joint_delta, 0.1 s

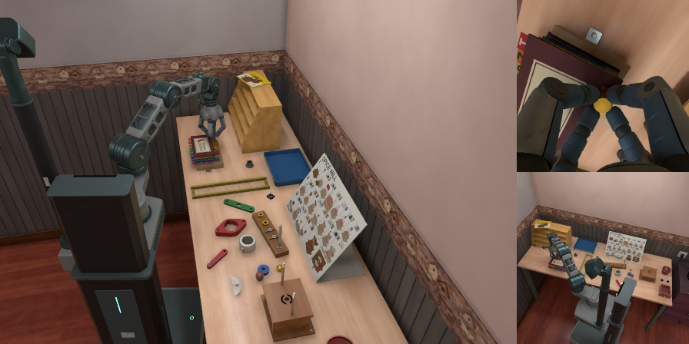R joints -4 36 51 60 0 69 63, 655 -260 100, 0 0 -100, -9 -100 0, 19, tips 0 -19 157, 19 0 156, 0 19 157, -19 0 156. Torso joints 582. Base. Camera -1056 -432 1184, 79 -2 -61, -2 -100 1

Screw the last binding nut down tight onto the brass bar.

R485518507487501505771485t500506497i494500498m500491496r508500496
